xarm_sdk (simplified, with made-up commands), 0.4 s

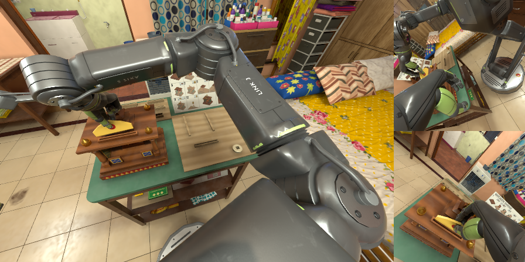R 501 18 1041, 1 -1 -100, 96 -27 1, 1, tips 16 42 124, 21 58 126, 5 58 124, -10 41 64, -21 40 57. L 367 292 1039, -2 1 -100, 23 97 0, 33, tips 15 -23 124, 24 -71 125, 6 -71 126, -10 -40 66, -21 -39 60. Base. Head -34 48. Camera 88 -41 1350, 55 -38 -74, -56 -83 0
right.set_servo_cartesian([501.3, 17.8, 1041.3, 179.4, 0.4, 74.4])
right.set_gripper_position(10)
right.move_thumb(15.5, 41.5, 124.2)
right.move_index(21.3, 57.6, 125.7)
right.move_middle(4.6, 57.7, 124.4)
right.move_ring(-9.7, 40.7, 64.1)
right.move_little(-21.0, 39.6, 57.2)
left.set_servo_cartesian([367.5, 292.0, 1039.0, 179.9, -1.0, 166.8])
left.set_gripper_position(296)
left.move_thumb(15.5, -22.6, 124.3)
left.move_index(23.9, -70.7, 125.3)
left.move_middle(5.9, -71.3, 125.7)
left.move_ring(-9.9, -40.4, 65.9)
left.move_little(-21.5, -39.1, 59.6)
base.move(0.0, 0.0, 0.0)
head.move(-34.0, 48.0)

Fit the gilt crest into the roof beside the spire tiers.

right.set_servo_cartesian([501.9, 16.7, 1033.6, 178.1, -1.2, 73.9])
right.set_gripper_position(0)
right.move_thumb(15.9, 55.1, 118.9)
right.move_index(20.1, 50.0, 123.2)
right.move_middle(4.7, 52.2, 122.2)
right.move_ring(-9.7, 40.8, 64.6)
right.move_little(-21.5, 39.6, 57.0)
left.set_servo_cartesian([367.6, 291.9, 1039.0, 179.9, -1.0, 166.8])
left.set_gripper_position(294)
left.move_thumb(16.1, -23.4, 124.2)
left.move_index(23.8, -70.0, 125.5)
left.move_ring(-9.9, -40.4, 65.7)
left.move_little(-21.3, -39.0, 58.9)
head.move(-33.8, 48.0)
